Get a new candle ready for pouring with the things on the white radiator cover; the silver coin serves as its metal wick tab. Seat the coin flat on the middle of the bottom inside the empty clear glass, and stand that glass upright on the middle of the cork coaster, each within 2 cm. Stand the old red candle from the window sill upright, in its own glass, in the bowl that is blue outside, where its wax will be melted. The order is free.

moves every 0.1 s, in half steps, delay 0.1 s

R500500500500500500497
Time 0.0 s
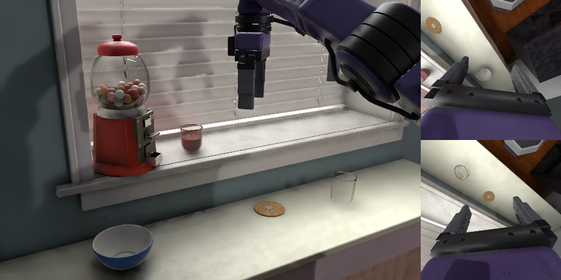C518 R578547514500600500471500404094e609489436 L517546440500600500471500404094e548514366

R496510502500502500500
R488528506500506500495
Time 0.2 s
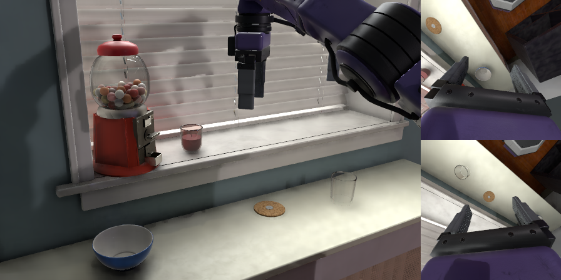C518 R578547514500600500471500404091e609489436 L517546440500600500471500404094e548514366

R479556512500512500500
R469582520500518500494
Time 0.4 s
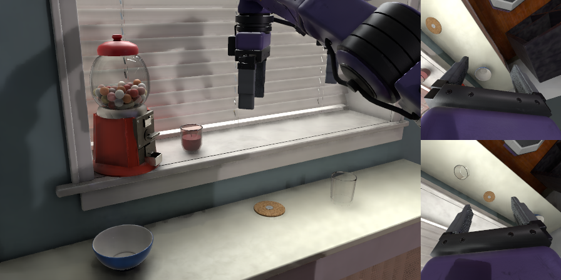C518 R577550515500600500469500405086e608489436 L518546440500600500471500404094e548514366

R462600527500524500500
R458610529500526500494e437524537
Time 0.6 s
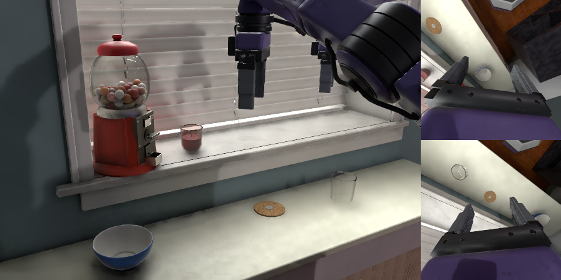C518 R574557517500600500463500407080e605490438 L518546440500600500471500404094e548514366

R455614529502526501500e432530540
R456616528502526501494e433534543
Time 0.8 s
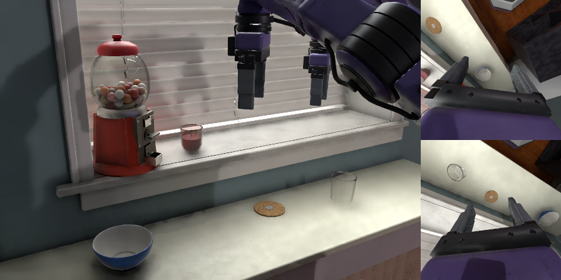C518 R571567519500600499456499410074e600492442 L517546440500600500471500404094e548514366

R456616528502526501500e438538547
R456616528502526501496e440542551
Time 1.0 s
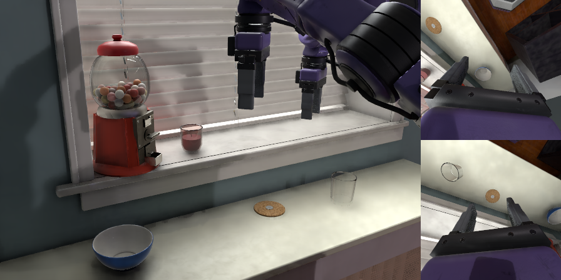C518 R567577522500600499449500414068e594495446 L517546440500600500471500404094e548514366

R455616529502524501500e440548553
R455616529502520501495e444552556
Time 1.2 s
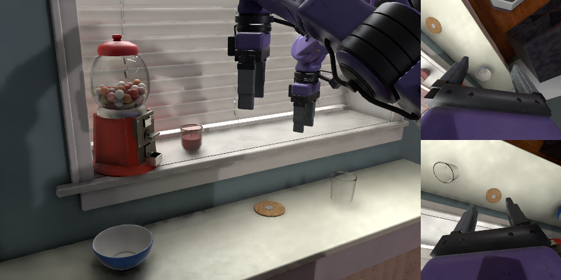C518 R563588524500600499442500418064e588498450 L517546440500600500471500404094e548514366

R456616528502518501500e446558555
R456616528502518501495e449562555
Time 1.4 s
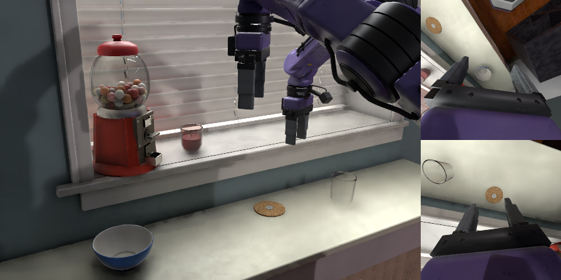C518 R559598527500600499437500422059e583503455 L517546440500600500471500404094e548514365

R456616528502520501500e450568553
R459618527502522501494e453574553
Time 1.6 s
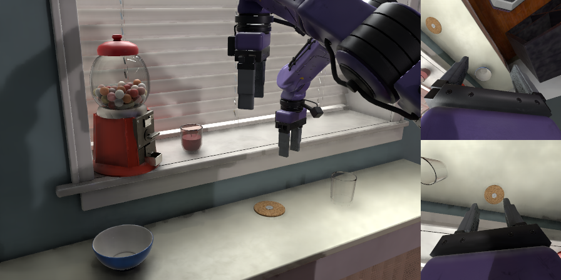C518 R555608529501600499433500426054e578508460 L517546440500600500471500404094e548514366

R460618526502524501500e457580550
R463620525502526501494e462586547
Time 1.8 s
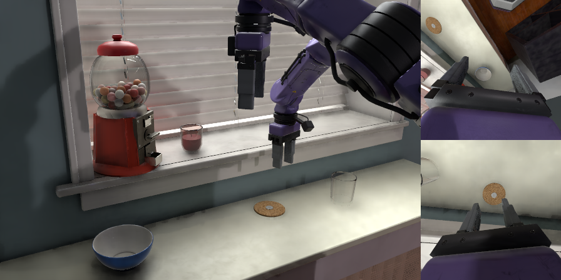C518 R552619532501600499428500430048e574515465 L517546440500600500471500404094e548514365

R465616522502528501500e467588543
R470614518500532503500e473588538
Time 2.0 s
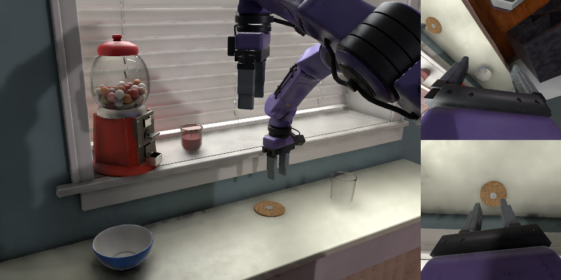C518 R548629534501600500423500436042e570522469 L517546440500600500471500404094e548514365

R479596512500530503500
R487574508502526501500
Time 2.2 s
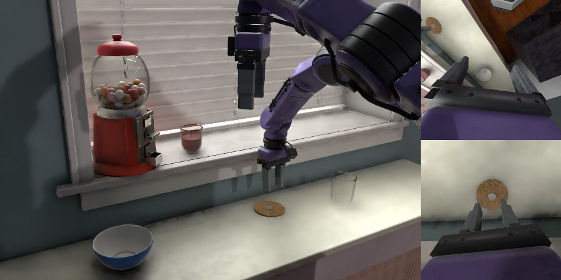C518 R546639535501600499417500444042e568530473 L517546440500600500471500404094e548514366

R492544504502518501500
hold
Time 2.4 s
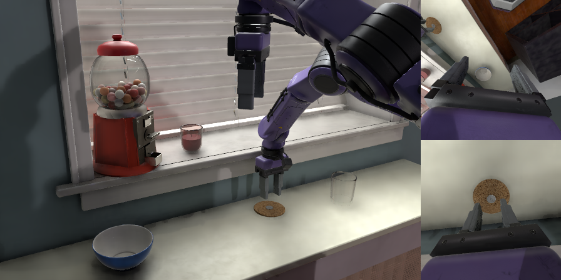C518 R545646536501600500413500450042e566536475 L517546440500600500471500404094e548514366

hold
R500500500
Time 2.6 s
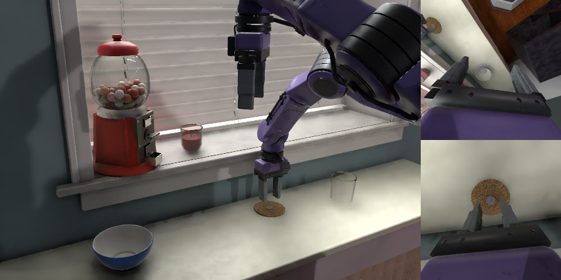C518 R544647536500600500412500453042e566538476 L517546440500600500471500404094e548514366

hold
R500500500500500500496
R500508500
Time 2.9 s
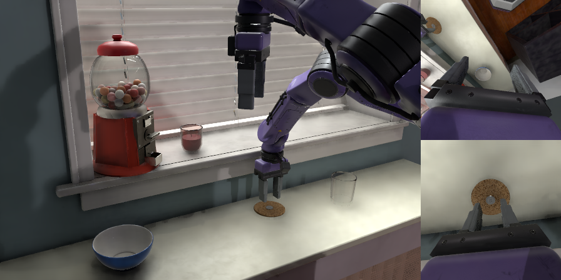C518 R545647536500600500412500453042e566538476 L517546440500600500471500404094e548514366

R501522498500500500496
R501534498
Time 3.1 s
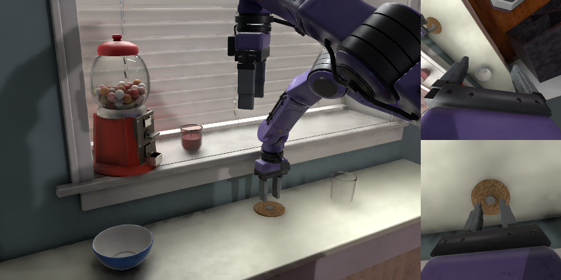C518 R544647536500600500412500453038e566538476 L517546440500600500471500404094e548514366

R500538500
R498532499
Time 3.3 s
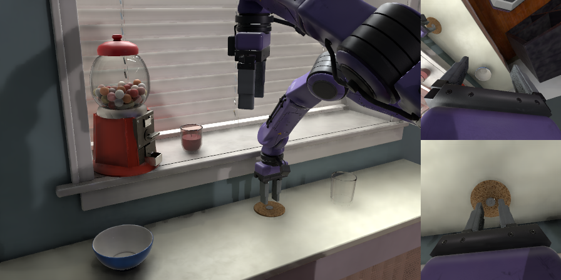C518 R545650536500600500412500453034e566540477 L517546440500600500471500404094e548514366

R500526500
R500514500
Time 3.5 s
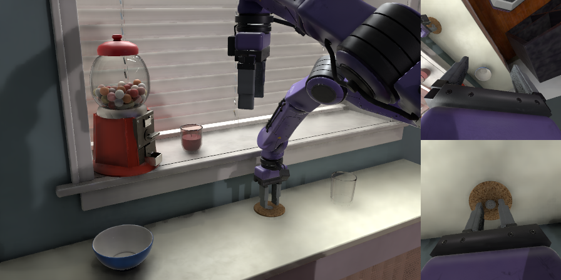C518 R545653536500600500412500453034e566542477 L517546440500600500471500404094e548514366

hold
R500502500
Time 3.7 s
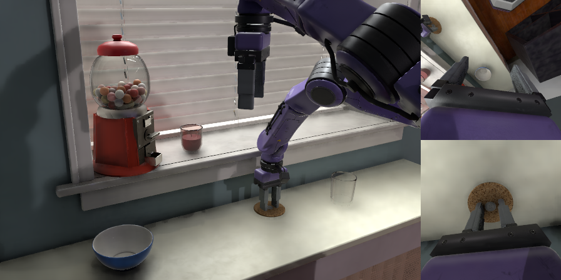C518 R545655536500600500412500453034e566543478 L517546440500600500471500404094e548514366

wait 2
R500500500
R500500500500500500486
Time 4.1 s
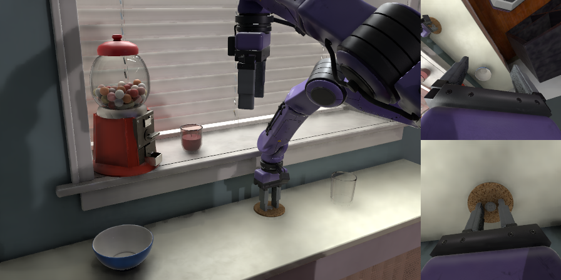C518 R545655536500600500412500453034e566544478 L517546440500600500471500404094e548514366

hold
hold
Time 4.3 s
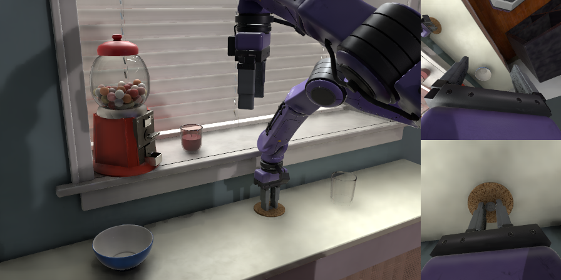C518 R545655536500600500412500453023e566543478 L517546440500600500471500404094e548514366

hold
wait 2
R500478500
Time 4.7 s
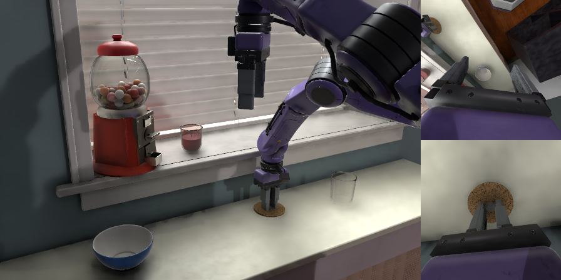C518 R545655536500600500412500453023e566543478 L517546440500600500471500404094e548514366

R500452500
R500416500e505444476
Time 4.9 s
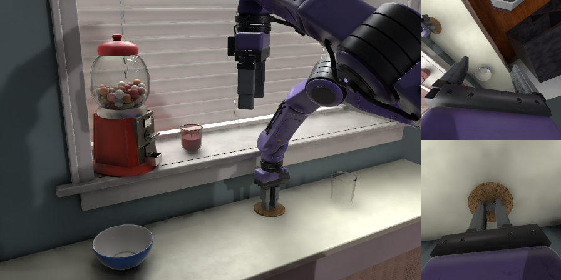C518 R544654536500600500412500453023e566543478 L517546440500600500471500404094e548514366

R501392498e509432470
R506376499e514422466
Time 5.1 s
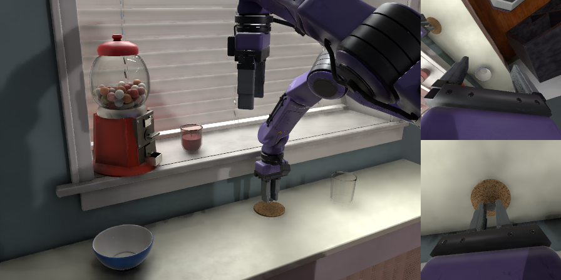C518 R545648536500600500412500453023e566538476 L517546440500600500471500404094e548514366

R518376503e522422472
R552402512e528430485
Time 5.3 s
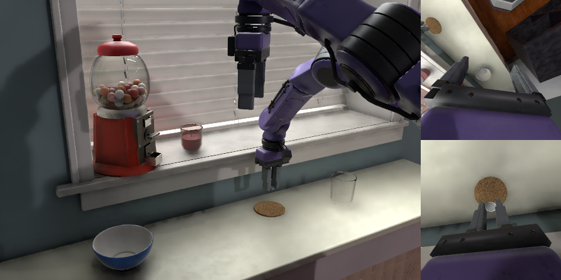C518 R545635536500600500412500453023e567532473 L517546440500600500471500404094e548514366

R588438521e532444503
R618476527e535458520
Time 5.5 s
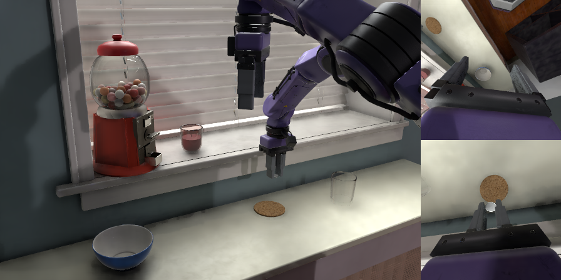C518 R550626537500600500412500453023e569525471 L517546440500600500471500404094e548514366

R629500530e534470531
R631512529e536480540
